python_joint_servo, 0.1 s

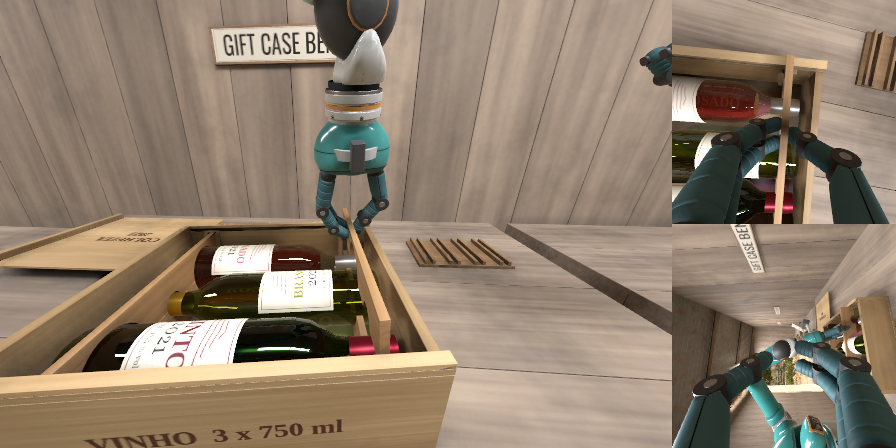R joints 24 64 9 98 141 -62 119, 464 -279 350, 34 94 0, 0 0 -100, 24, tips 0 -21 145, 12 20 147, -12 20 146. L joints 131 26 -128 91 -64 42 -7, 514 11 137, 28 1 -96, 17 -98 4, 2, tips 0 10 145, 12 -9 146, -12 -9 146. Torso joints 481. Base. Head 5 21. Camera 200 7 256, 93 7 -35, 8 -100 0
right.servo_j([0.411, 1.113, 0.161, 1.719, 2.469, -1.088, 2.082])
right.gripper.move(0.024)
right.move_thumb(0.000, -0.021, 0.145)
right.move_index(0.012, 0.020, 0.147)
right.move_middle(-0.012, 0.020, 0.146)
left.servo_j([2.294, 0.455, -2.233, 1.581, -1.115, 0.727, -0.119])
left.gripper.move(0.002)
left.move_thumb(0.000, 0.010, 0.145)
left.move_index(0.012, -0.009, 0.146)
left.move_middle(-0.012, -0.009, 0.146)
torso.move(0.481)
base.move(0.000, 0.000, 0.000)
head.move(0.079, 0.358)

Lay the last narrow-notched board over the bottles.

right.servo_j([0.417, 1.114, 0.159, 1.716, 2.468, -1.088, 2.082])
right.move_thumb(0.000, -0.020, 0.145)
right.move_index(0.012, 0.020, 0.146)
left.servo_j([2.321, 0.424, -2.285, 1.628, -1.209, 0.648, -0.004])
left.gripper.move(0.000)
left.move_thumb(0.000, -0.007, 0.136)
left.move_index(0.012, 0.006, 0.140)
left.move_middle(-0.012, 0.005, 0.139)
head.move(0.081, 0.358)
